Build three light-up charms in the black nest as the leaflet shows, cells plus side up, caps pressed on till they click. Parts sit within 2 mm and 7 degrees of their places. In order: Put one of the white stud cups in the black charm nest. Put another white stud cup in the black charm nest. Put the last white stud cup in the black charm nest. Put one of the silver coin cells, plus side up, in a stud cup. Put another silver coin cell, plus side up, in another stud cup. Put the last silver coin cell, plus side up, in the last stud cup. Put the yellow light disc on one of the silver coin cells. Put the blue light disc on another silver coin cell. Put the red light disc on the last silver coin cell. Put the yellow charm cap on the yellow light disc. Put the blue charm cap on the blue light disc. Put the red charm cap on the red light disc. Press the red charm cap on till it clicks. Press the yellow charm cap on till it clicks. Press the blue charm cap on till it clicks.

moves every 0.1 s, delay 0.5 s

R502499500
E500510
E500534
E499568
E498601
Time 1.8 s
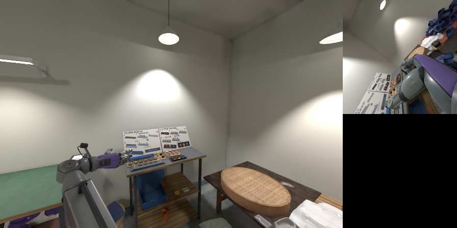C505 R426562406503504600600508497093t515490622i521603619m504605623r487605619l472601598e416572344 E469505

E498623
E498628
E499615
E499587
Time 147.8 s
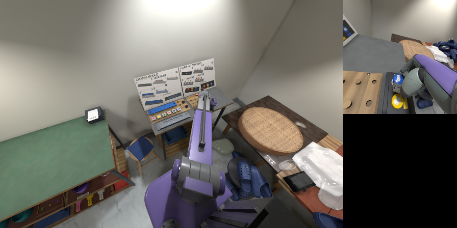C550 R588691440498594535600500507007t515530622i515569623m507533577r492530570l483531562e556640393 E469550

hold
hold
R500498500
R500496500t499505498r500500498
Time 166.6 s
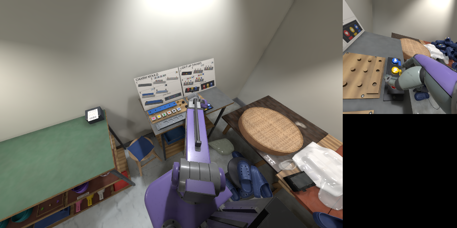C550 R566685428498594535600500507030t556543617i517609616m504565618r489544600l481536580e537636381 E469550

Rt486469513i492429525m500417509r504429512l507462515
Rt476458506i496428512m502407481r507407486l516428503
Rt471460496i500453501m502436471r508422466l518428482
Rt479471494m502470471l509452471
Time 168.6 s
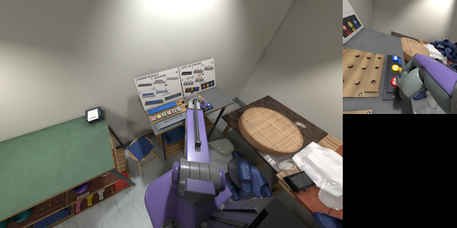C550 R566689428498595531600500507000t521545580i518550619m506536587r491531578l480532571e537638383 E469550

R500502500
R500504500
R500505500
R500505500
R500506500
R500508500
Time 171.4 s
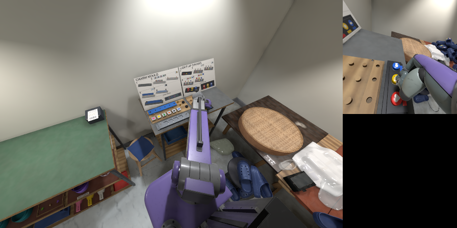C550 R577690434497595532600501507000t521545580i518550619m506536587r491531578l480532571e546639388 E469550

R501502500
R501504499
R501505499
R500505499
R500507499
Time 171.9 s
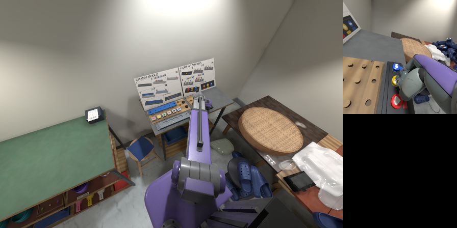C550 R577691434497595532600500507000t521545580i518550619m506536587r491531578l480532571e547640388 E469550

R499509500
R499510500
R500500501500500500500i499503501
R499500500
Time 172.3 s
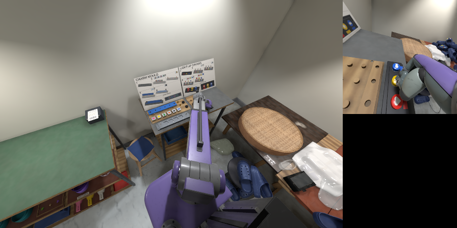C550 R578692434498595532600500507000t521545580i518549619m506536587r491531578l480532571e547640388 E469550

Ri499504501
hold
hold
R500501500
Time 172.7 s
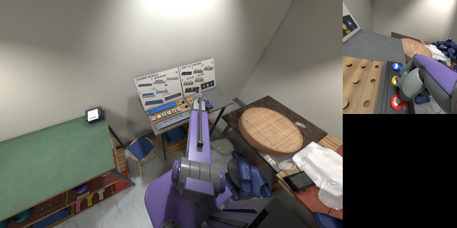C550 R577691431498594533600500507000t521545580i518547618m506536587r491531578l480532571e546641386 E469550

hold
R500500500
R501499500
R505497503i499503501
R512495506
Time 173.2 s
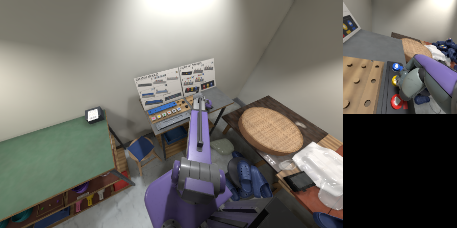C550 R578692434498595533600500507000t521545580i518549619m506536587r491531578l480532571e547641388 E469550

R519495509i499500500
R524496511i500498499
R523498511
R517500508
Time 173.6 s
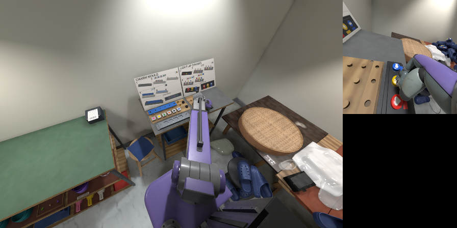C550 R578692434498595533600500507000t521545580i518550619m506536587r491531578l480532571e547641388 E469550

R509501505i500498500
Ri500498499
Ri500498500
Ri500501500
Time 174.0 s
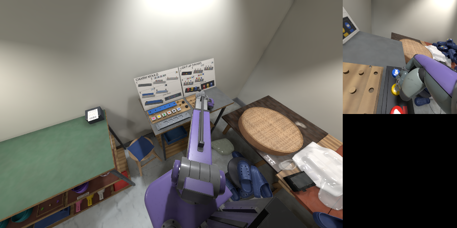C550 R584690437498595532600500507000t521545580i517551620m506536587r491531578l480532571e552640391 E469550

hold
hold
R500500499
R500502499
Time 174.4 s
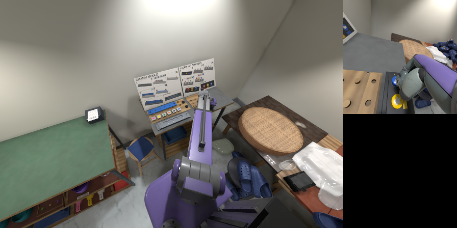C550 R589691439498595532600500507000t521545580i518549619m506536587r491531578l480532571e556640394 E469550

R500504499
R500505500
R500505500
R500507500500501501500
R499508500
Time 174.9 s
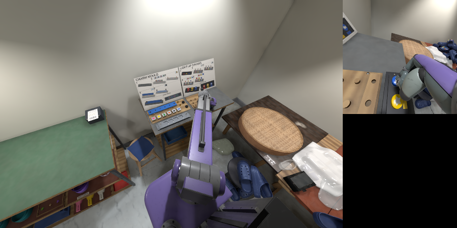C550 R589691439498595533600500507000t521545580i518550619m506536587r491531578l480532571e556640394 E469550

R499510500
R499511500i499502501
R500500501500500500500i499503501
R499500501
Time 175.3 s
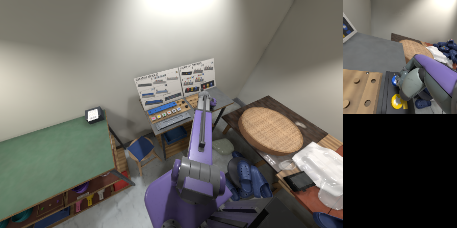C550 R589692440498594533600500507000t521545580i518549619m506536587r491531578l480532571e556641394 E469550

Ri499504501
hold
hold
Ri499504501
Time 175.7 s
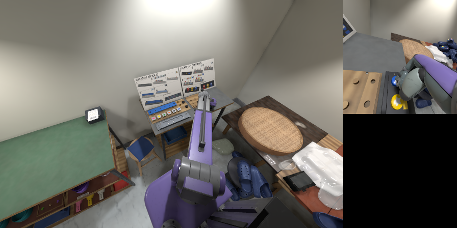C550 R589691437498594533600500506000t521545580i518547618m506536587r491531578l480532571e556641392 E469550

Ri499505502
R499499499
R499495499
R499488499i499502500
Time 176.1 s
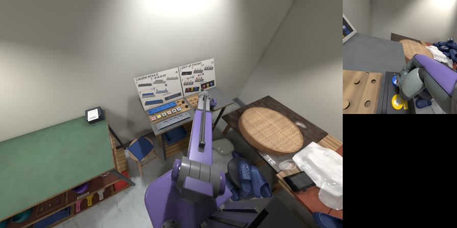C550 R589692440498594533600500506000t521545580i518550619m506536587r491531578l480532571e556641394 E469550

R499480498i500497499
R497471493i501496499
R494465485
R490461474
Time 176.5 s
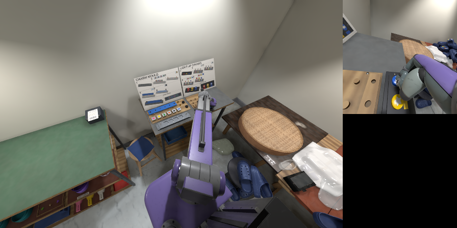C550 R589691440498594533600500506000t521545580i517551620m506536587r491531578l480532571e556641394 E469550

R487460465i500499500
R486465462
R486470464
R488479471
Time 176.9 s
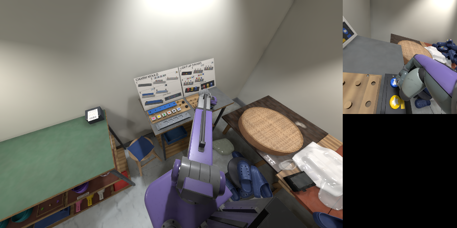C550 R588685438498594533600500506000t521545580i517551620m506536587r491531578l480532571e556635393 E469550

R492487480
R496494490
hold
hold
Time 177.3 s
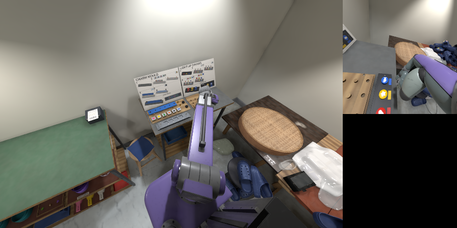C550 R584671427498594533600500506000t521545580i518550619m506536587r491531578l480532571e552624381 E469550

R500499500499500500500
hold
Ri500501500
Rt499499510i499511503m500503506r500500502
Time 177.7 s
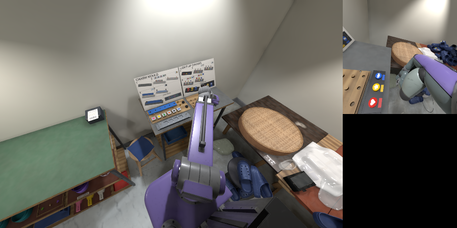C550 R581665419498594533600500506000t521545580i518550619m506536587r491531578l480532571e549619372 E469550

Rt497487529i499527504m499517523r499507519l499502508
Rt495461540i501544501m498538534r497530539l497514525
Rt495449532i503542497m498555529r496557540l492545533
Ri504528496m499547515r496560525l492563520
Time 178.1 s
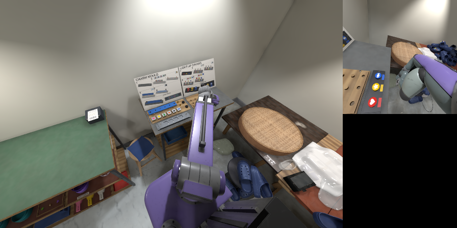C550 R581665419498595533600500506000t521545580i518550619m506536587r491531578l480532571e549618373 E469550

Rt498475502m500529503r500542506l496550506
Rm500518499r501522497l498530494
Ri501502499r501512496l500512495
hold
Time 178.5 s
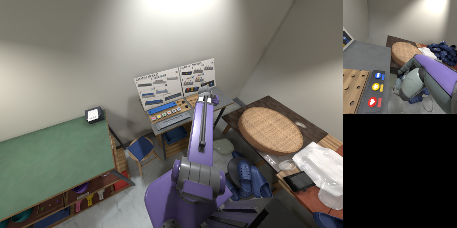C550 R581665419498595532600500506031t518525615i517583623m504560615r489546607l477538588e549618373 E469550

Rl500503498
hold
hold
hold
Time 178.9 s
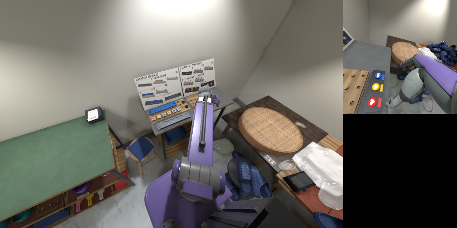C550 R581665419498595532600500506093t515491622i521603619m504601623r488600621l472597601e549618373 E469550

hold
Rl500499501
hold
Rl500500501
hold
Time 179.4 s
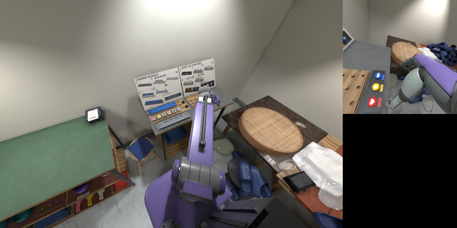C550 R581665419498595532600500506093t515490622i521604619m504605623r488605619l472602598e549618373 E469550

hold
hold
hold
hold
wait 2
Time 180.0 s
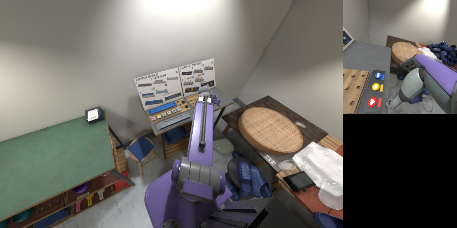C550 R581665419498595532600500506093t515490622i521604619m504605623r488605619l472601599e549618373 E469550

hold
hold
hold
hold
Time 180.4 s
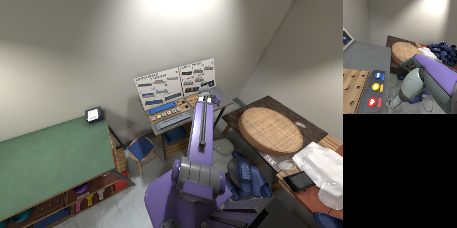C550 R581665419498595532600500506093t515490622i521604619m504605623r488605619l472601599e549618373 E469550

done
